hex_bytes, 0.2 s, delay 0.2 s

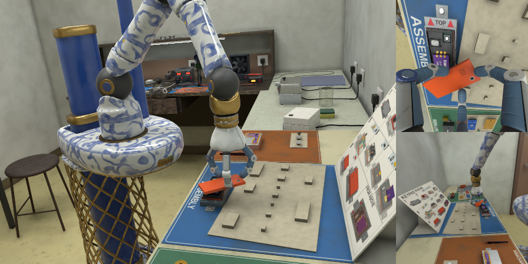R 45 410 799, 0 100 -1, 75 -1 -66, 52, tips 0 -35 136, 29 16 136, -30 18 137. Base. Camera 474, -3 32 95, 100 10 0

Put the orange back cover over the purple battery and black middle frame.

8B472C8217F37F541DA6B800800800800800800800800800800800800
